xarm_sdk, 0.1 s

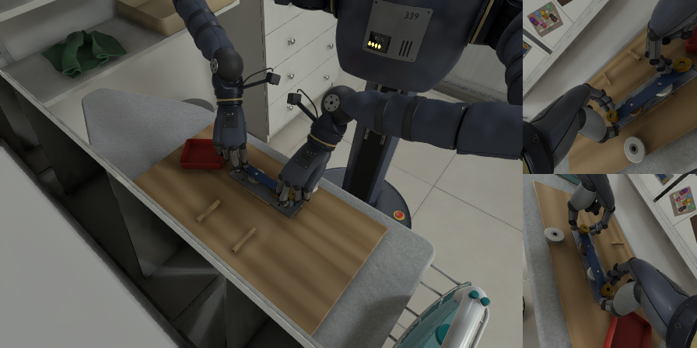R 442 -219 933, -1 0 -100, 85 53 -1, 33, tips 15 23 124, 24 71 126, 7 71 125, -10 40 65, -22 39 59. L 471 -56 934, 0 0 -100, -97 25 0, 33, tips 15 -23 124, 23 -70 125, 6 -71 125, -10 -40 66, -21 -39 58. Base. Camera 859 129 1536, -52 -36 -78, -52 85 -5
right.set_servo_cartesian([442.1, -218.9, 933.3, -179.3, -0.2, 121.9])
right.set_gripper_position(290)
right.move_thumb(15.0, 23.0, 124.2)
right.move_index(24.3, 70.9, 125.6)
right.move_middle(6.5, 70.7, 125.0)
right.move_ring(-9.9, 40.4, 65.5)
right.move_little(-21.5, 39.2, 59.2)
left.set_servo_cartesian([470.9, -56.3, 934.0, -179.9, 0.3, -104.6])
left.set_gripper_position(291)
left.move_thumb(14.8, -22.7, 124.3)
left.move_index(23.5, -70.5, 125.0)
left.move_middle(6.4, -70.7, 125.1)
left.move_ring(-9.8, -40.3, 66.0)
left.move_little(-21.3, -39.3, 57.8)
base.move(0.0, 0.0, 0.0)

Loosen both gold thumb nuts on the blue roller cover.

right.set_servo_cartesian([443.4, -218.8, 934.2, -179.8, 0.3, 102.4])
right.set_gripper_position(289)
right.move_thumb(15.5, 23.4, 124.3)
right.move_index(24.3, 70.6, 125.6)
right.move_middle(6.3, 70.3, 125.0)
right.move_ring(-9.9, 40.4, 65.7)
right.move_little(-21.3, 39.3, 59.5)
left.set_servo_cartesian([471.9, -56.2, 933.9, -180.3, 0.0, -124.1])
left.set_gripper_position(295)
left.move_thumb(14.7, -22.6, 124.3)
left.move_index(23.4, -70.4, 125.1)
left.move_middle(6.4, -71.4, 125.0)
left.move_ring(-9.8, -40.0, 66.0)
left.move_little(-21.3, -39.3, 59.1)
